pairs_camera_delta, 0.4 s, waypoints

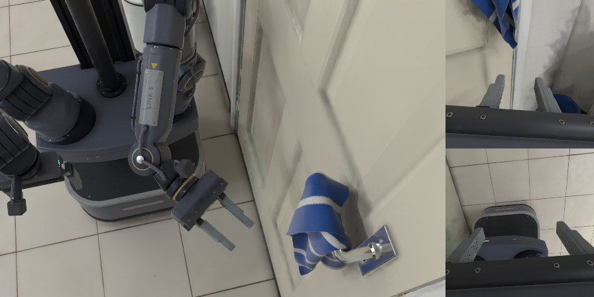R -360 83 925, 0 42 91, -98 20 -9, 110. L 29 159 842, 76 64 -12, -64 70 -33, 45. Camera 1645, 0 -43 -90

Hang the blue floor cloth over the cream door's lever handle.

R: position x=+0 y=+0 z=+0 rotation rx=-0.1 ry=+0.0 rz=+0.0 | L: position x=-18 y=-12 z=+17 rotation rx=+0.1 ry=-0.2 rz=-0.1
